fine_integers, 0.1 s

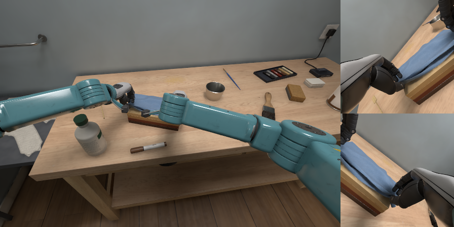R 583 -30 92, 26 -7 -96, 94 -22 27, 13, tips 15 34 124, 21 61 125, 4 61 125. L 631 165 92, 26 -7 -96, -94 22 -27, 12, tips 15 -34 124, 21 -61 125, 4 -61 125. Base. Head 0 45. Camera 136 0 525, 71 0 -71, 0 -100 0
58312,-3019,9170,22819,18081,2427,1263,1549,3369,12416,2099,6141,12519,407,6124,12489,63097,16508,9231,-18363,23200,-3215,1193,1507,-3422,12422,2131,-6139,12545,426,-6092,12534,0,0,0,-3,7826

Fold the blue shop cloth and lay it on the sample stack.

58310,-3021,9314,22814,18082,2424,2086,1549,2742,12418,2098,6598,12508,407,6602,12492,63112,16514,9428,-18366,23198,-3212,2051,1510,-2750,12422,2130,-6603,12531,432,-6571,12534,4,7,1,3,7825
